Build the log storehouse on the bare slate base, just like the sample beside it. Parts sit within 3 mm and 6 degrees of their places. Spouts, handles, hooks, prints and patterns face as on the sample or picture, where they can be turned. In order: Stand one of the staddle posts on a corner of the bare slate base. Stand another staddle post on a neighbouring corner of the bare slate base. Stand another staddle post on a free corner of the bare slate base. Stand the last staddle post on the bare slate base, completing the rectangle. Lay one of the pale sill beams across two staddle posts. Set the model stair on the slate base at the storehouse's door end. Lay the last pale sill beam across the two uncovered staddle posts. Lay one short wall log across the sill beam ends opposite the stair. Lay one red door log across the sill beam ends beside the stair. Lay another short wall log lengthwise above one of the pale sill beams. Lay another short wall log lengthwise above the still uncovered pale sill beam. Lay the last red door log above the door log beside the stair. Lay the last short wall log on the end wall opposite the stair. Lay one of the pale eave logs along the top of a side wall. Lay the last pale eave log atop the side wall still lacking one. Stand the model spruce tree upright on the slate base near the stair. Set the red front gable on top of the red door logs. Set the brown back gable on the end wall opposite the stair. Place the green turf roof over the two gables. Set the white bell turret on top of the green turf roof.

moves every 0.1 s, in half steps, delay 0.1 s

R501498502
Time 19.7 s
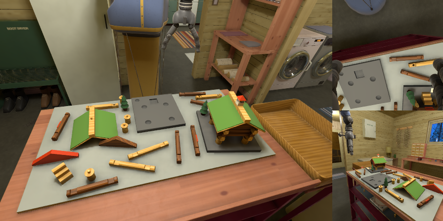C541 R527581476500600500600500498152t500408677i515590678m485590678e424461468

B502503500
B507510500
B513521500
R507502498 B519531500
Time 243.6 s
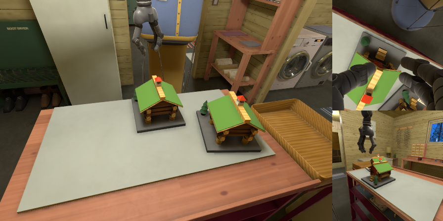C541 R486575449509600501578493562042t500467676i515532678m485532678e377453454

done
